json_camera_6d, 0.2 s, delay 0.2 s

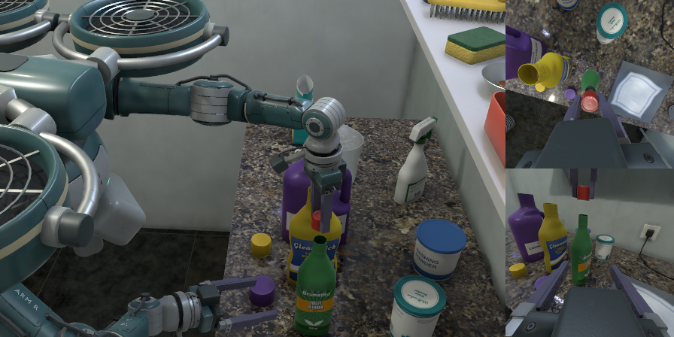R 14 251 1050, 87 -3 48, 43 53 -74, 80. L 131 99 1050, 5 80 60, 32 55 -77, 32. Camera 1007, 0 -81 -58
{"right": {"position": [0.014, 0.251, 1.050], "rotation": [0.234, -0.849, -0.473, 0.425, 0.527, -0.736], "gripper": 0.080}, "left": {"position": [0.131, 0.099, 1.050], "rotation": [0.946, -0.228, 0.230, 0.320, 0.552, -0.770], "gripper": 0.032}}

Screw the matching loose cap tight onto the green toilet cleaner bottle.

{"right": {"position": [0.014, 0.251, 1.050], "rotation": [0.234, -0.849, -0.473, 0.425, 0.527, -0.736], "gripper": 0.080}, "left": {"position": [0.128, 0.112, 1.061], "rotation": [0.926, -0.346, 0.152, 0.313, 0.477, -0.821], "gripper": 0.000}}
